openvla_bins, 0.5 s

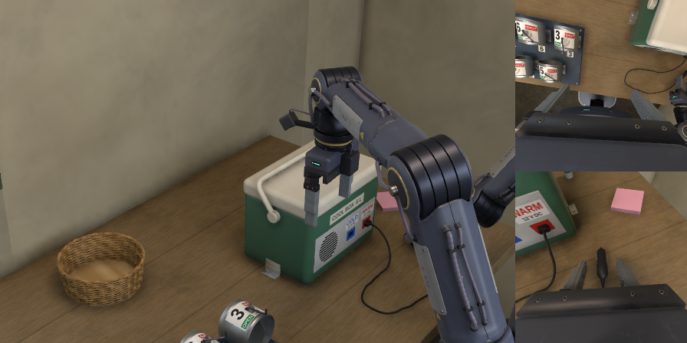R 366 143 1800, -39 32 86, 85 -24 47, 51. L 126 58 1417, -2 88 48, 56 -39 73, 110. Base. Camera 1828, 2 -87 -48

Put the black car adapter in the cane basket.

127 140 135 128 128 128 118 128 128 128 128 128 128 255 128 128 128
